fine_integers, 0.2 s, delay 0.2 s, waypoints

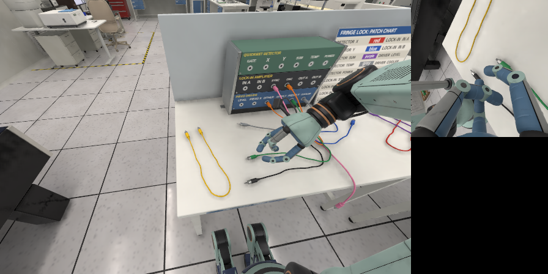R 303 -6 938, -5 69 -72, 12 -71 -69, 27, tips 0 29 108, 16 8 146, -15 8 147. Base. Head -9 49. Camera 96 198 1276, 65 -10 -75, -15 -99 0
30328,-593,93810,-23688,-1738,24,2676,0,2920,10807,1551,834,14642,-1521,829,14684,0,0,0,-1501,8514

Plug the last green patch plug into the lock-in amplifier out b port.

33073,-3840,91010,-22737,-2082,885,2662,0,2931,10871,1585,771,14568,-1506,829,14687,-3,-5,1,-1529,8509
